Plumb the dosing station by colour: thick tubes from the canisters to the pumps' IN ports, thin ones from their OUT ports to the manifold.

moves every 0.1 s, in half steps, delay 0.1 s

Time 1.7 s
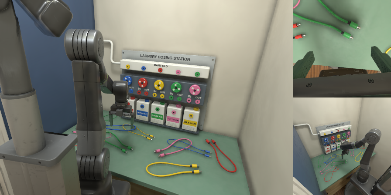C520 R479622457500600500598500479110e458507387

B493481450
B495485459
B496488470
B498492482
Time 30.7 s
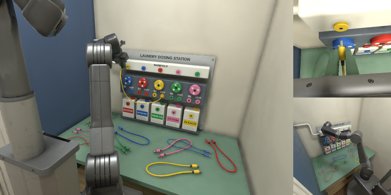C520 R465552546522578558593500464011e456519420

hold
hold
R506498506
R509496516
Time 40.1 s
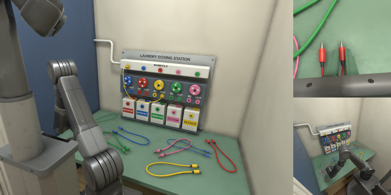C520 R431660466563578500499500400011e415536425

R500414509500496500500
R497392520500490500500
R498382529500484500500
R496380534500480500500
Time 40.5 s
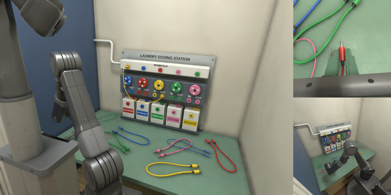C520 R430639471562579504506500400011e426525415

R496380539500480500500
R496380541500480500500
R496382543500478500500
R495382544500478500500
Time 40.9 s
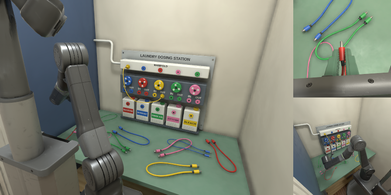C520 R429612480560579514522500402011e436517406

R495382544500478500500
R495382544500476500500
R496382541500476500500
R496382541502478499500
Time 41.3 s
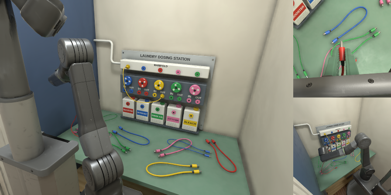C520 R428586489556579523539500408011e442514401

R496382543502478499500
R496382543500476500500
R498380542500476500500
R503384539500474500500
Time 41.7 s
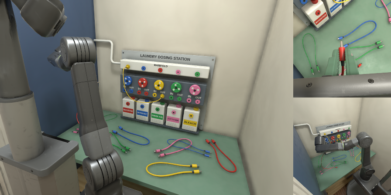C520 R426560499551579533554500416011e444513401

R521400534502470499500
R544424526502466499500
R570480502502468499500
R589538483502472499500
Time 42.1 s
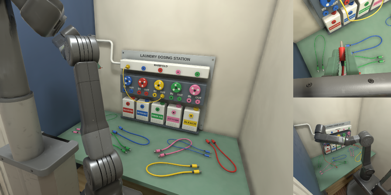C520 R435546504542579544573500431011e450511396

R597568469502476499500
R595574465500478500500
R592576467500478500500
R593578469500480500500
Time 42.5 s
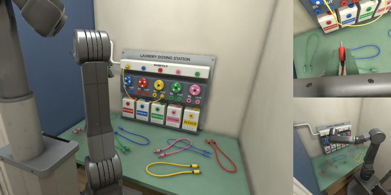C520 R456562497534578552584500445011e463507380

R593578474502480499500
R594578480502480499500
R594578492502482499500
R592576509502484499500
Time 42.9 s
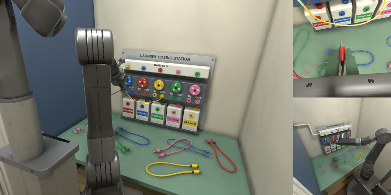C520 R476579493526578557591500459011e467507373

R581566542502488499500
R569554574502492499500
R553546599
R545538610
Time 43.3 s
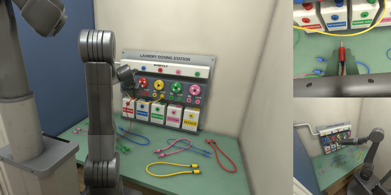C520 R492592507522577560594500465011e466508390

R539532611
R537530603
R527520581
R518508554
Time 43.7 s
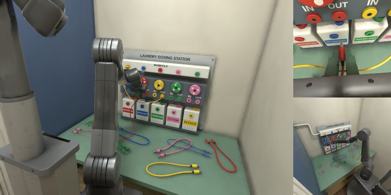C520 R500599528522577559594500465011e468514412

R507500526
hold
hold
hold
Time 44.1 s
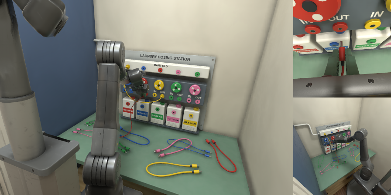C520 R501599532523577560594500465011e469516415

hold
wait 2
R496496497
hold
hold
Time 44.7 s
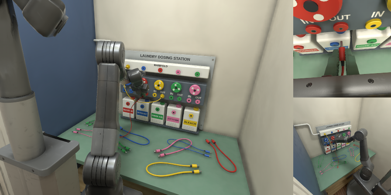C520 R501599532523577560594500465011e469516415

hold
R504498507
R510496517498500501500
R510496522
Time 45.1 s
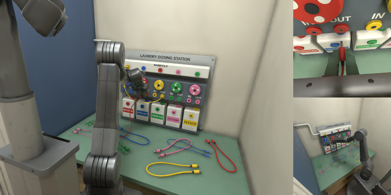C520 R502599534522577559594500465011e469517417

R509496520
R509496516
R508496514
R506498510
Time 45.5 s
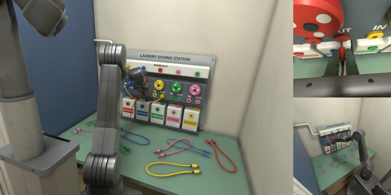C520 R503598538522578559594500465011e470518421

R505500509
R502498508
R501498506502500499500
hold
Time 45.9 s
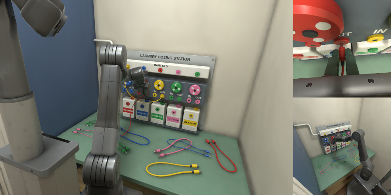C520 R504598539522578558593500464011e470519422

hold
R505498513
R508500523504500500500
R510500531506500499500
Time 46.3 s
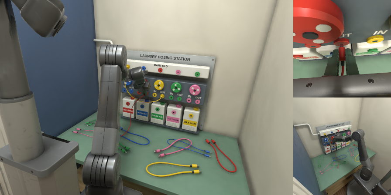C520 R504598540522578558593500464011e470520423

R513500536507498496500
R513500536
R510500531
R503500510506500499500
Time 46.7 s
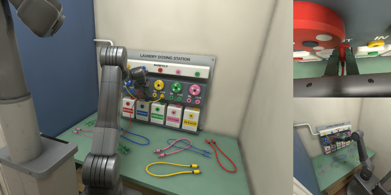C520 R505598542523578558594499465011e470521425

R498498497503500501500
R495498491
R496498489500500500519
R497498490500500500500
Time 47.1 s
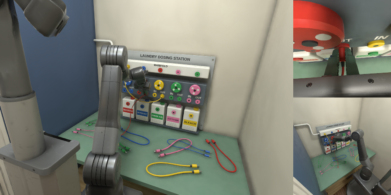C520 R505598542522578559594500465011e470520424

hold
hold
hold
hold
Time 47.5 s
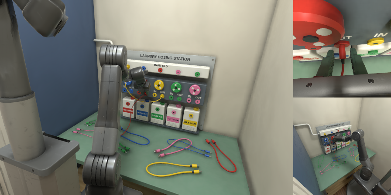C520 R504598541522578559594500465030e470519423

R494482481
R487464464500500500495
R480454447
R478456439
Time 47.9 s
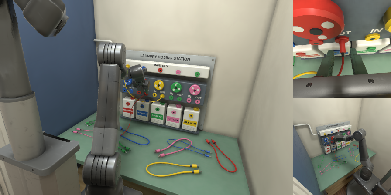C520 R502593534522578559594500465025e469516415

R478458436
R478460435
R477460433
R476460431
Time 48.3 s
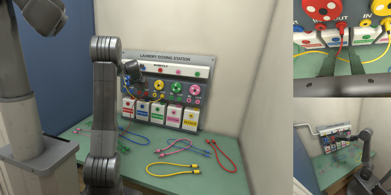C520 R497584520522578559594500465025e467510399

R477460433
R475460434
R477462433
R475462434
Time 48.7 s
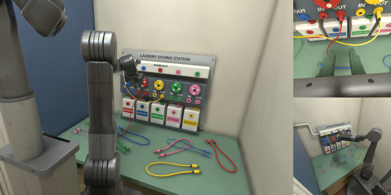C520 R491575506522578559594500465025e466507383

R473470435498492501500
R469484440498482501500
R460514449496462500500
R451542461492444502500
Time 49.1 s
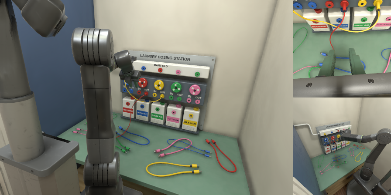C520 R484573493513579561598499480025e467507368

R450560471492438502500
R451566477493436499500
R451568482493434499500
R453570481493432499500
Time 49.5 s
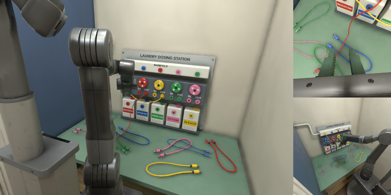C520 R473587487485582555596500527025e467507369

R453574481495428498500
R450576480496424497500
R449580478498418497500
R450584475499414498500
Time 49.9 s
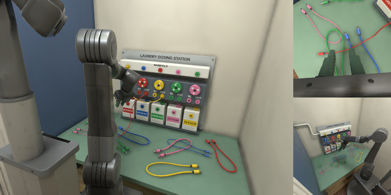C520 R462604483460584536566500575025e467507383

R451586477501414502500
R452586476500412504500
R452586476500412504500
R455586477500414504500
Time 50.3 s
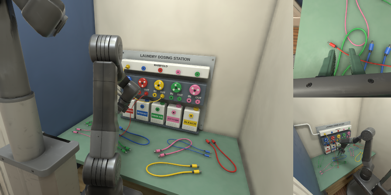C520 R451623478444583503507500600025e468512407

R460586481499414507500
R464586485499416510500
R466588489496428509500
R472586490497444506500
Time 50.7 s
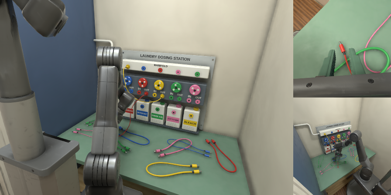C520 R443642475448579468448501586025e463525433

R480570488497468504500
R489548488
R496522493
hold
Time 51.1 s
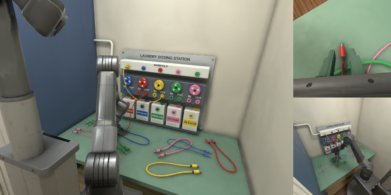C520 R440654473452577459436501577025e460532442

hold
hold
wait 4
R499508494505498497500
R494518490509496495500
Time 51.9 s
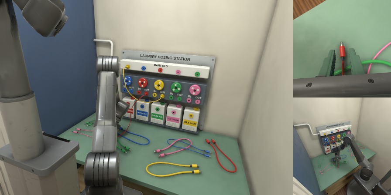C520 R440654473452578460437500577025e459532442

R491528489506496494500
R492532490
R496528493
R497518495500500500475
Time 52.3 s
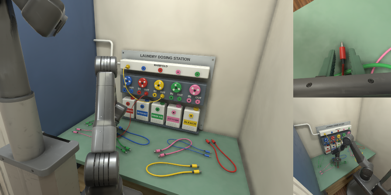C520 R438660471455581462435500576025e457534444

R498508497
hold
hold
hold
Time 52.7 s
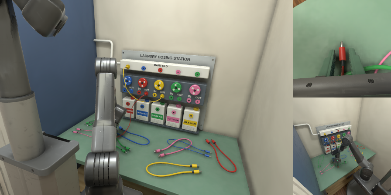C520 R438662471455581462435500576017e457535445

hold
hold
hold
R501474497
R503448496502502499500
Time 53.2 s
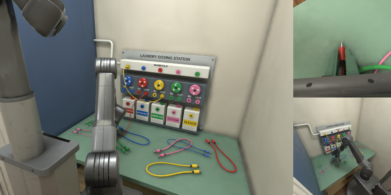C520 R438660471455581462435500576011e457534443

R511418496502518499500
R521400497503536498500
R537390500503552496500
R546390504501562497500
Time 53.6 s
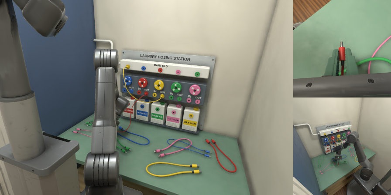C520 R442640471449582476456499590011e463520425

R552392512499564498500
R557394516500562500500
R559396520500562500500
R560398522501562502500
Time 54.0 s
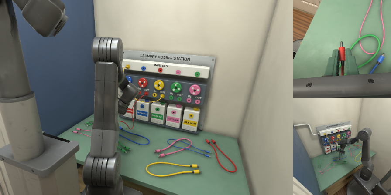C520 R455616475444583502503499600011e469511401

R559398524501560502500
R562398525501560502500
R562398525502560503500
R562398525502560503500
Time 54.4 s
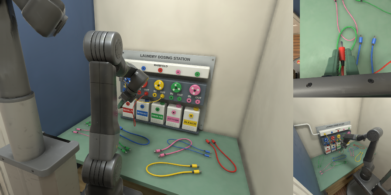C520 R468594480449581528547499588011e469508384

R565398526502562503500
R565398526504562503500
R565400526505560504500
R567400529506560503500
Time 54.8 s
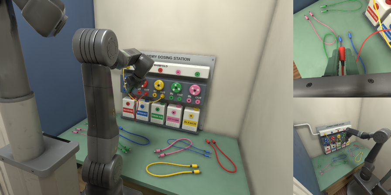C520 R482572486465579550581499558011e467507372

R571404534506562503500
R573412542508562502500
R579426552510562501500
R583444564510564501500
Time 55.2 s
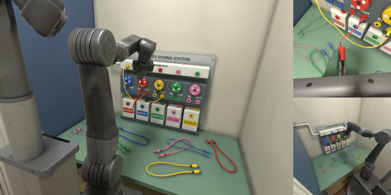C520 R499552495491576565599499515011e466507372

R587470575512562500500
R585494583511558499500
R575512586508548498500
R563520584507536496500
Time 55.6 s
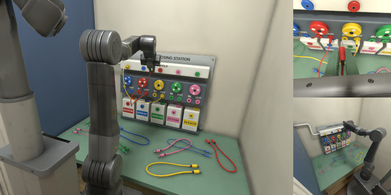C520 R517549512519571568596500473011e470508387

R541518566505520497500
R521512546502506499500
R509506520
hold
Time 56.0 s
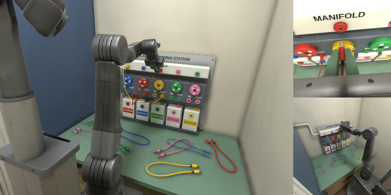C520 R523552523526569567593499464011e472510398

hold
hold
hold
hold
R497500499
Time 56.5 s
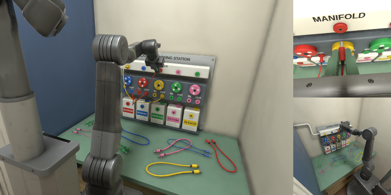C520 R523552523526569567594499465011e472510398

hold
hold
hold
R504498507
R507498517
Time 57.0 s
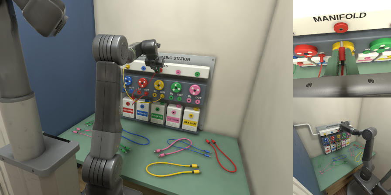C520 R523552523526569567594499465011e473510399

R508498523499500503500
R508496523
R508496518
R506496515
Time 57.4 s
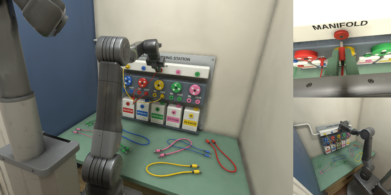C520 R525552528525570567594500465011e474512405

R504498511502500499500
R503498510
R501498506
hold
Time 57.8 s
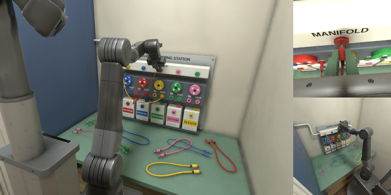C520 R526552531525570567593500464011e475513407

hold
R504500511
R507500521503500498500
R509500529505500497500
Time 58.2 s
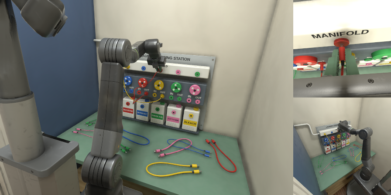C520 R527552532525570567593500464011e475513408

R511502533
R511502533
R507502521
R503500510506500499500
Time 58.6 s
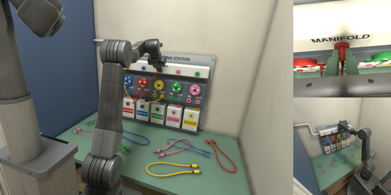C520 R527551533525570566593500465011e476514411

R498500497503500501500
R495500491
R494500490500500500519
R494500490
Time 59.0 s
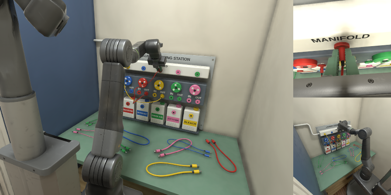C520 R527552533525569567593500465011e475513409

hold
hold
hold
hold
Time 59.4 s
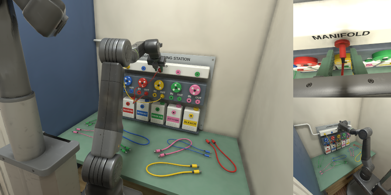C520 R526552532525570567594500465030e475513408

hold
R501498497
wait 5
R498496497
hold
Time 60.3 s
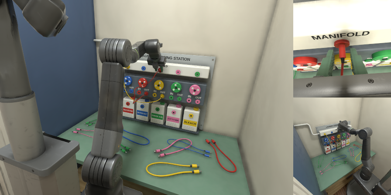C520 R527552532525570567594500465030e475513408

hold
hold
R494480481
R491464459500502500495
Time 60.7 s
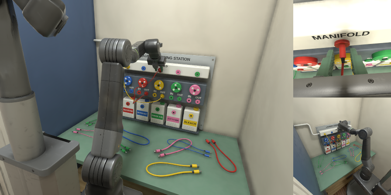C520 R526550531525570567594500465030e475513406

R511464430498510501500
R541482413497520502500
R569512414497526502500
R583542422494530501500
